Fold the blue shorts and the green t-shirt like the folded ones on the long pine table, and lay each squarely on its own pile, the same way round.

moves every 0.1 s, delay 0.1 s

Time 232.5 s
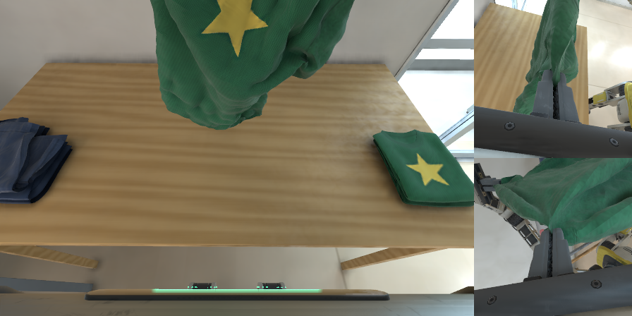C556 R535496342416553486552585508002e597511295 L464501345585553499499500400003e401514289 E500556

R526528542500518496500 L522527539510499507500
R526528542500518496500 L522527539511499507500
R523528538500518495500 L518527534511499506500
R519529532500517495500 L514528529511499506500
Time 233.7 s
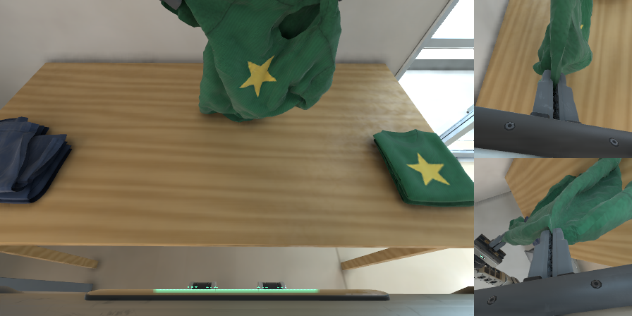C556 R549537361427564523561577481002e612527285 L477541361570567523499533406003e402524292 E500556

R502544479 L498546478504499503500
R502544478500502498500 L498546477505498503500
R502543478499503498500 L498544477505499503500e482513479
R501541478499503498500 L498543477504499503500e485510481
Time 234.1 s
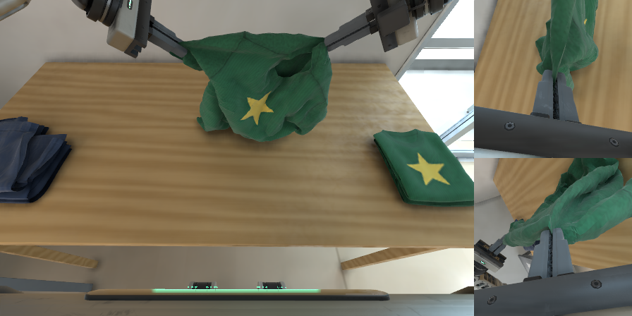C556 R549556352429566525562575479002e619534276 L476559353567569529499539408003e394532284 E500556

R500540479499502498500 L497541478504498504500e487508483
R499539479 L495541478504497505500e488509483
R495537478500501498500 L491539477503497506500e488505483
R491536477500501498500 L487537476503497507500e488506481
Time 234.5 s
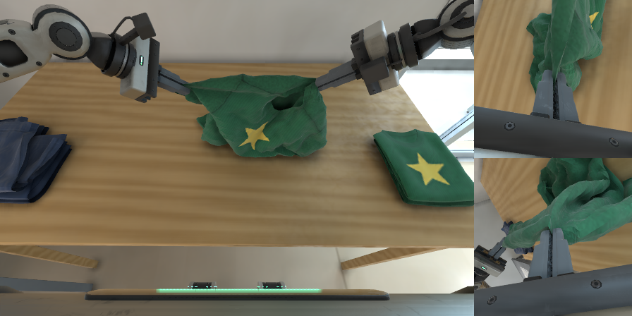C556 R548572343430567525563574477002e624538268 L475576344562571535499545410003e388536277 E500556

R487536476499501498500 L484536475504497507500e488507479
R485535476499501498500 L482536474504496507500e488505478
R483535475499501498500 L481536473503496507500
R482534475499501498500 L480535473503497506500
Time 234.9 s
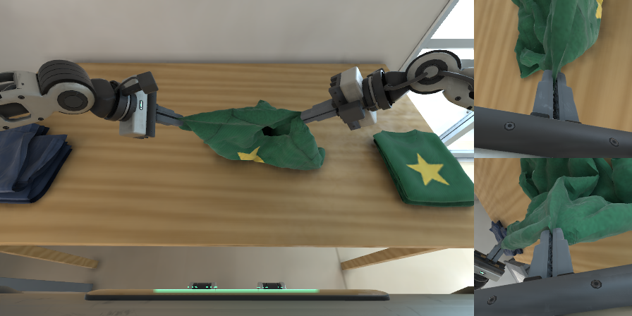C556 R542588332432569525565572476002e625541264 L469591334552574542499549413003e384539269 E500556

R482533475499500498500 L480534473504497506500
R483533475500500498500 L480534473504496507500
R483533475500501498500 L481532473504496507500
R482533475499501498500 L480531473504496506500
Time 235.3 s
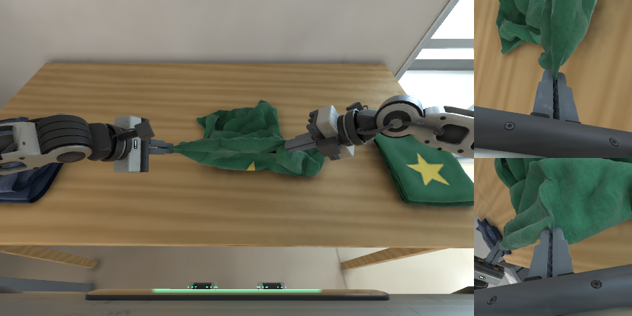C556 R534602322434571525567571476002e625546264 L461605323543576549499554416003e380541260 E500556

R481532475499500497500 L479530473504496506500
R481532475499500497500 L479530473504496506500
R481532476499501498500 L479529473504496506500
R482530477499501498500 L481527475503496505500
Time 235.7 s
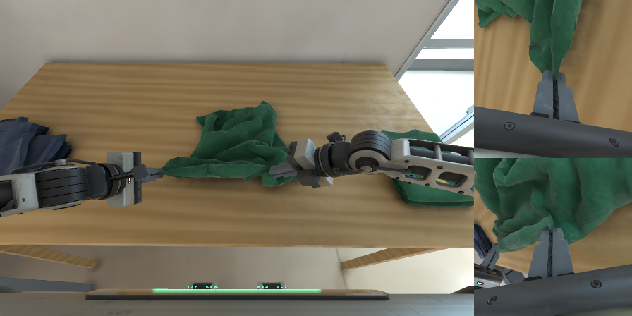C556 R525615312436573524569568475002e621553265 L452617313533576556499559420003e378544251 E500556

R489519485 L487518483502497504500
R496507494
hold
hold
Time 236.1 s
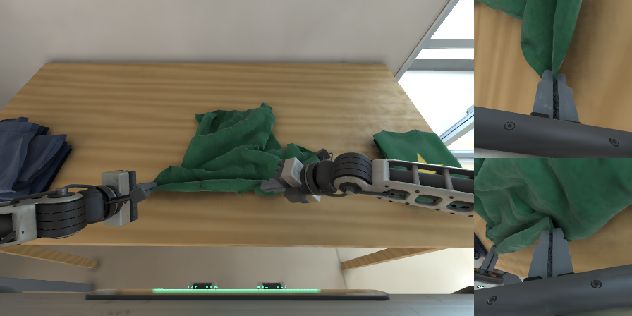C556 R521621307437574524569567474002e618560265 L448623308528576559499562421003e377545247 E500556

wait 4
R499499501500500499510 L500499501500500500509
R497497502500500499521 L500498503500500500520
R496496503 L500497505
R494496502500500500533 L501497505499501499512
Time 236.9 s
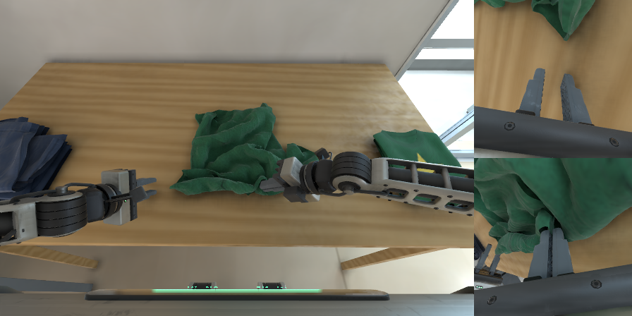C556 R521621307438575524570567474002e618560265 L448623309528576559499562421023e377545247 E500556

R495496501 L501496504
R498494501499501500535 L500495501499500500506
R507489499497504495500 L498490496495498503500
R516483497495508490506 L495485491490497504507
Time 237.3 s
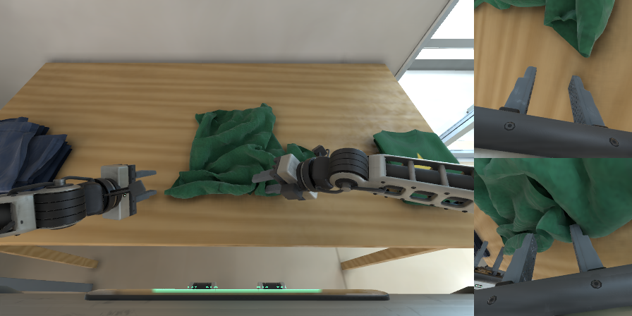C556 R519619307438575523570566474041e617560266 L448621310528576558499561421041e377544248 E500556

R526478495495510488500e509481500 L492479486488497505500
R531476494494510488500 L492477484488497505500
R530480496493510488500 L495480488488498505500
R525485498492511489500 L499485494488498505500
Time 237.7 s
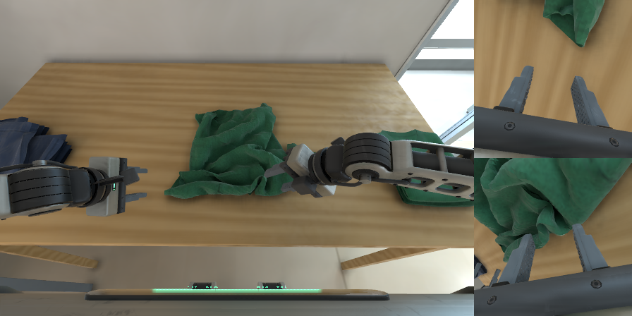C556 R529610306454585525575552460047e621553266 L445613305520586547499548412048e376539247 E500556

R521490500492512491500 L505488498488499504500
R519492502492512492503 L510490499489499504503
R518494503491512492500 L515492500489499504500
R516494503491512491500 L518492501489499504500
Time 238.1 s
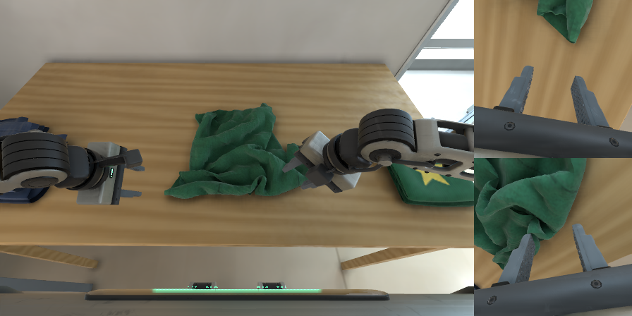C556 R539605305470593521573536442050e622549267 L446607303514594532498532405051e377539253 E500556

R516495504491512491500 L521493502490499505500e518508540
R515495504492512492500 L523493502490499505500
R515495504492512492500 L523493502490499504500
R515495504491512492500 L523493502489499504500
